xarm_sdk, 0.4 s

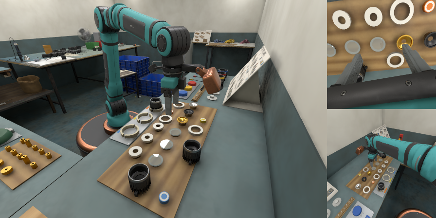R 543 -484 119, 0 1 -100, 22 98 1, 78. Camera 585 -986 391, -13 86 -49, 99 14 -2
arm.set_servo_cartesian([543.5, -483.7, 118.5, 179.6, -0.1, 167.5])
arm.set_gripper_position(606)

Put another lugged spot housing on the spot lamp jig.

arm.set_servo_cartesian([601.7, -588.2, 101.9, 179.9, 0.1, 171.1])
